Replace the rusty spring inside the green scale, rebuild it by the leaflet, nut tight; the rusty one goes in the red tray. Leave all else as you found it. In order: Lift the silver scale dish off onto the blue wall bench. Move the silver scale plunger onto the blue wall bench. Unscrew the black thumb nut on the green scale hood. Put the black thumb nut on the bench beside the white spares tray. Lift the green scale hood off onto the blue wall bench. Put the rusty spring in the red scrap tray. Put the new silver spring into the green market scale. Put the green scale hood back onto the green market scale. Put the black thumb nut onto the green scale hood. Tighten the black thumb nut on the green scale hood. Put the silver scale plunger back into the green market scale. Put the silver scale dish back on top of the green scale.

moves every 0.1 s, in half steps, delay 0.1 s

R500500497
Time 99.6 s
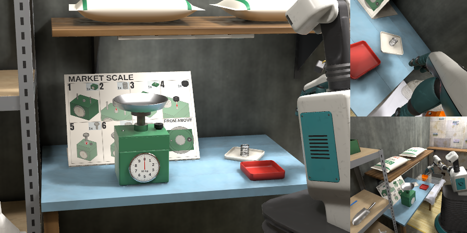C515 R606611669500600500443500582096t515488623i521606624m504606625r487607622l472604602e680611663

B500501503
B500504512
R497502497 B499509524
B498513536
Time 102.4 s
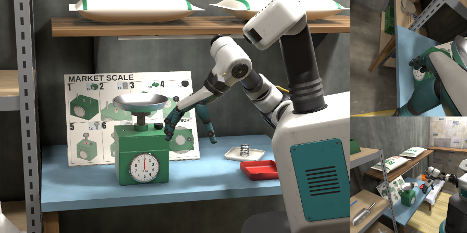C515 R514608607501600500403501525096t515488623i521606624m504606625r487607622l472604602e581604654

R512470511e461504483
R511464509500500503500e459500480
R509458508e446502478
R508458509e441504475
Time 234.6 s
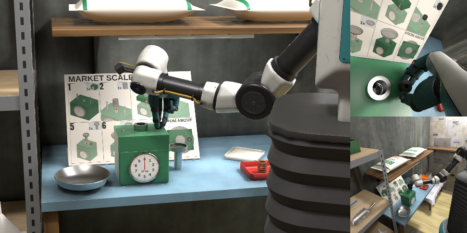C515 R492614659499600500548500588018t514529624i524563625m506562625r491541558l479540552e549574598

R504500502500570500500r499501499l500501499
R506502500500564500500
R507500502499542498500
R507500502499518498500
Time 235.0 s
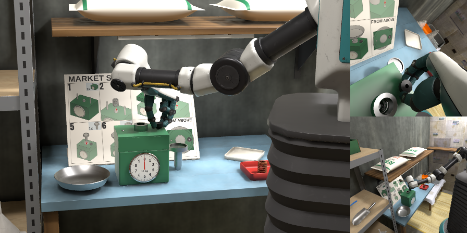C515 R491614658500600501584500555018t514529624i524563625m506562625r490542556l478541551e538560600

Rt504524492i498490497m500489495r500501499
R507500502498500501500t504526491i498489497m499488495
hold
hold
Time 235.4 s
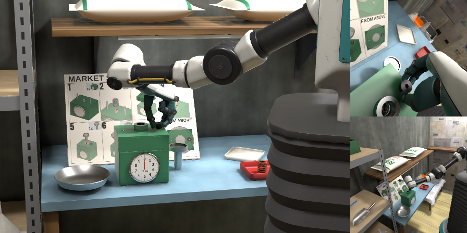C515 R491614659500600500585500552018t514529624i524563625m506562625r490543556l478541551e537560600

R506502500500498500500t503522493i499491497m500490496
R506502500500494500500t501508498i499497499m501496499
R507500502498486501500t500499500i500501500m500501500
R507502502498474501500t500497500i500503500m500503500
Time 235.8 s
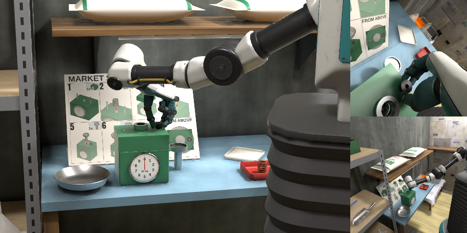C515 R491614659500600500584500555019t514528624i524563625m506562626r490543556l478541551e539562600

R507502502500450500500t500496500i500505500m500505500
R506502500500430500500t500495500i500506500m500508500r500499502l501498502
R506504500500418500500r500498506l500498505
R504504502498404501500t501498500m501503500r500499505l500499504
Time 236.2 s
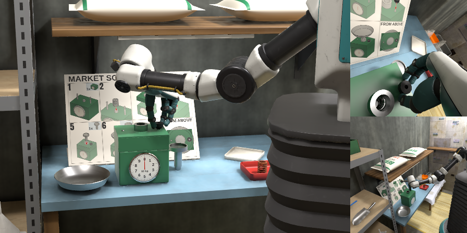C515 R492614659500600500556500583031t514523624i524569625m506569625r490542557l479540552e551576597

R504504505498388501500t501500500i500501500r500499503l500499503
R504502505500378500500t501501500r500500502
R504502505500376500500r500500502l501500502
R503502503498380501500r500500502l501500502
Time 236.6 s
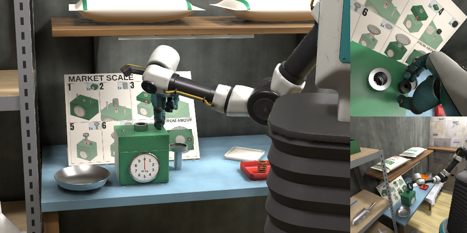C515 R492614659501600500478500598033t515522624i524570625m507570625r490541562l478539556e572586602

R500502503498384501500r500500502
R500504503498386501500r500500502l500500502
R500502503498392501500r500500502
R500500503497420503500l500500502
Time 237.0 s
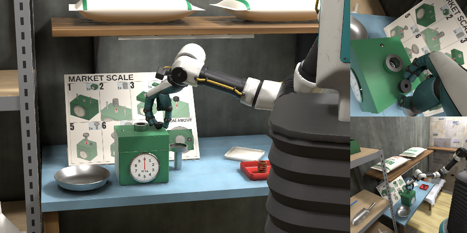C515 R492614659501600501413501549033t515523624i524570625m507570625r490541564l479539558e586581616

R501500504497460503500r500499501
R503502503
hold
Rt500501500i500499500m500498500
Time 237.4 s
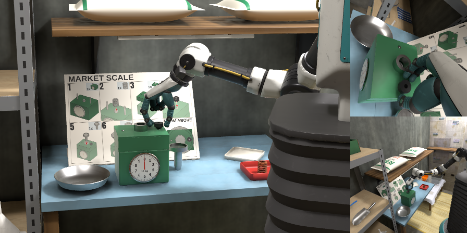C515 R491614659500600500403500524033t515523624i524570625m507570625r490540566l479539560e587579620

R504504502498502501500t500512500i500489500m500489500
R504504502500504500500t500507499i500497500m500497499l500500499
R503502503500504500500t501516496i499493498m499492497r500501498l501500498
Rt502523491i498491496m499491495r500500497l501500497
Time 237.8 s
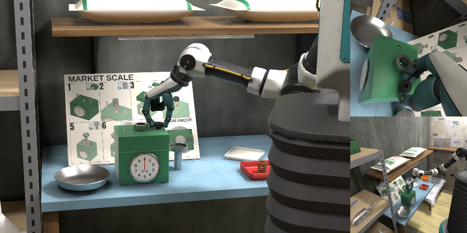C515 R491614659500600500403500526022t515527625i524565626m507565625r490540566l478539559e587579619

R501502502498508501500t502524491i498489496r500500497
R501500502500518500500t503524492i499489497m500491497r500500497l501500497
R501500502500546500500m500492497r500500497
R503502503500582500500r500500497l501501498
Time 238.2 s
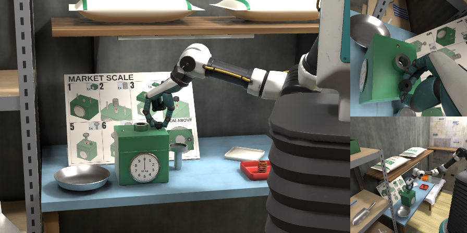C515 R492614659501600500406501535018t514530624i524564625m506562624r490540562l479539556e586581617

R504502502501608502500r500500497l500500498
R503502500503618500500l500500498
R503502500502624499500r500501497l500500498
R503500500502624499500
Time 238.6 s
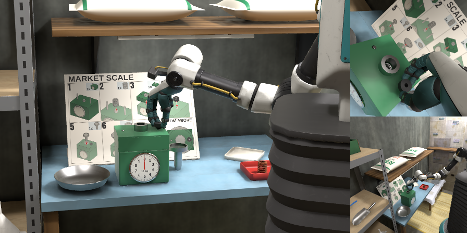C515 R492614659500600499457501590018t514530624i524564625m506562624r490540559l479539553e572586602

R503500500502624499500
R503500500502622499500r499501499l500501499
R503500500502612499500
R504500502502594499500
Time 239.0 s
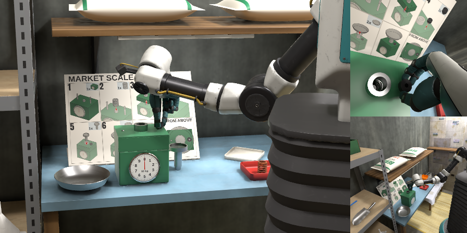C515 R492615658500600499541501591018t514530624i524564625m506562624r490541557l479540552e551576597

R506500500502578499500t505523492r500502499l500501499
R506500500500570500500
R506500500500550500500
hold
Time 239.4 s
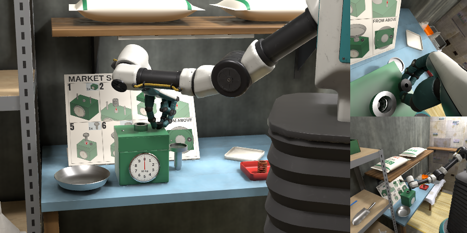C515 R491614658499600500583501556018t514530624i524564625m506562624r490543556l478541551e538561600

R508500501499506498500
hold
R507500502
hold
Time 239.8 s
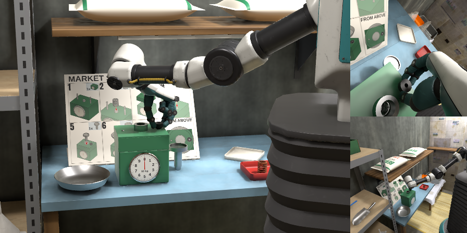C515 R492615658500600499585500552018t515530624i524564625m506562624r490543556l478541551e537560600

hold
R507500502501498502500t504521493
R507500502501494502500t502510498i499495499m500497499
R507500502500486500500t500499500i500501500m500501500
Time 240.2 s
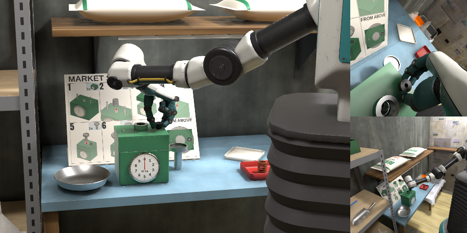C515 R492614658500600500585500553018t515529624i524564625m506562624r490543556l478541551e538561600

R507500502500474500500t500498500i500503500m500503500
R505502503500450500500t500496500i500505500m500505500
R506502500500430500500t500496499i500505500m500507500r500499502l500499502
R506502500500418500500t500496500m500505501r500498506l500498505
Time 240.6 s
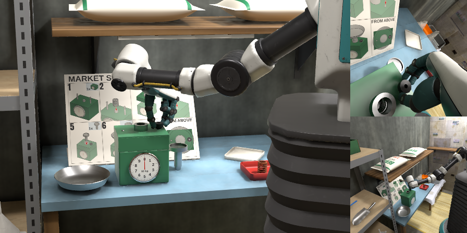C515 R492614659500600500568500573026t515525624i524568625m506565624r490543556l478541551e547572598

R505504503498402501500t500498500m500503501r500499504
R504504505498388501500m500502501r500497504
R504504505500378500500r500498504l501500502
R504502505500378500500
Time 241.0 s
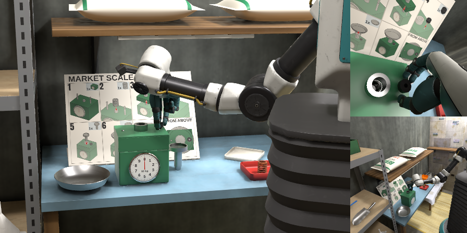C515 R492614658500600499501501600033t515522624i524570625m506570625r490540561l478539556e566585599

R501502504498376501500l501500502
R500502503498380501500r500501502l500500502
R500504503498384501500
R500504503497392503500l500500502
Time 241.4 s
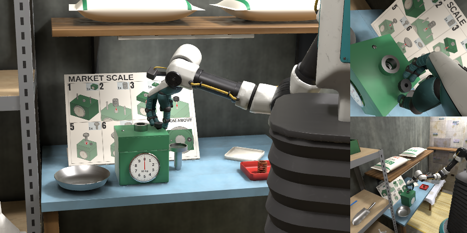C515 R492614659502600501423501564033t515523624i524570625m506571625r490540565l479539558e584583612

R500500503498422504500
R501500504498464504500
hold
hold
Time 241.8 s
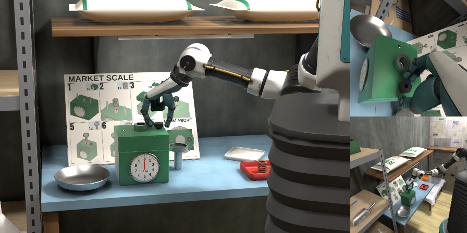C515 R491614659500600501403500524033t515523624i524570625m506571625r490540566l478539560e587579620

R503504500497504500500t500502500i500499500m500498500
R504504502t500512500i500490500m500489500
R504504502500502500500t501506499i500498500m500497499l500500499
R503502503500504500500t501515496i499494498m500493497r500500498l500500497
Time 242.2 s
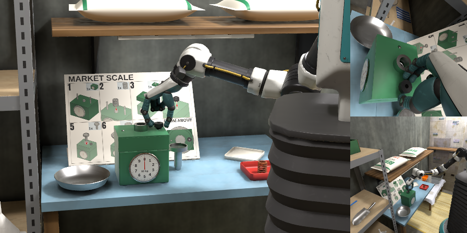C515 R491614659500600500403500526022t515527625i524565625m506565625r490540566l478539560e587579619

R503502503500512500500t502520493i498492497m500493496r500500497l501500497
R503502503500528500500t502520493r500500497
R503502503500562500500t502522492i498490497m499492497r500500497l501501498
R503500503500594500500t502521493r500500497l501501498
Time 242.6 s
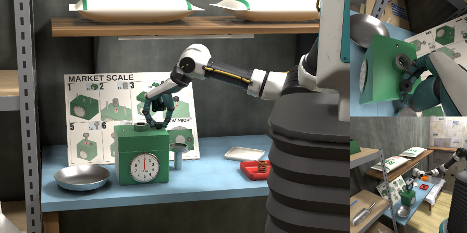C515 R492615659500600500408501540019t515530623i524565625m506563624r490540563l479539557e586582615

R503500503502614499500l500500498
R503502503502620499500i499490497r500500497l500500498
R504502502502624499500l500500498
R504500502502626499500
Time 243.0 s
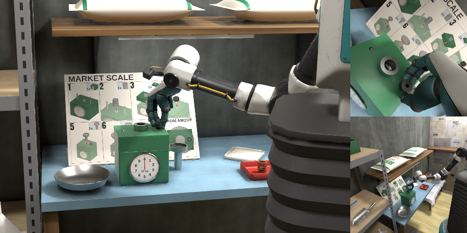C515 R492615659500600498465501594019t515530624i524564624m505563623r490540559l479540554e570585601

R504500502503622497500r500501498l500501498
R504500502503614497500
R506500500502600499500
R506500500502584499500r499501499l500501499
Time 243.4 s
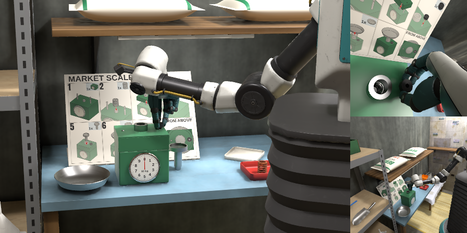C515 R491615658500600499546501589019t515530624i524564624m505563624r491541557l478541552e549574598

R506500500500570497500
R506500500499562498500
R507500499500544500500r500502499
R507500499500520500500
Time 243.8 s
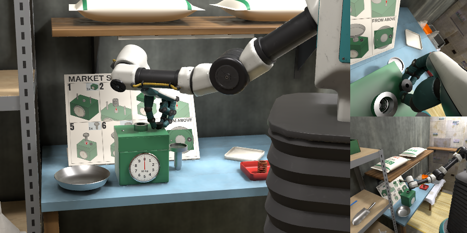C515 R491615658500600499583500556019t515530624i524564624m505563624r490542557l478542551e538560600

hold
hold
Rt502519494i498492498m500493498
R507500499500494500500t501509498i499496499m500497499
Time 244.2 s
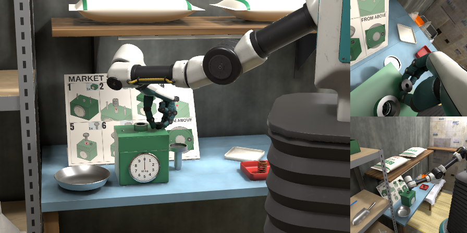C515 R491615658500600500585500552019t515530624i524564625m505563624r490543556l478542551e537559600

R507500499500484500500t500499500i500501500m500501500
R507500499498472501500t500498500i500502500m500503500
R506502500498452501500t499496500i500504500m500504500
R504502502500432500500
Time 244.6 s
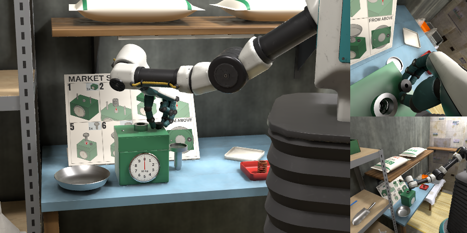C515 R492614658500600499573501568024t515527624i524567625m505566624r490543556l478542551e543567599

R504502502500420500500i500501500
R504502502498406501500t500498500m500501500r500499502l500499501
R505504503498390501500i500501500m501502500r500497503l501497503
R507504505500380500500m501502501r500499505l501498505
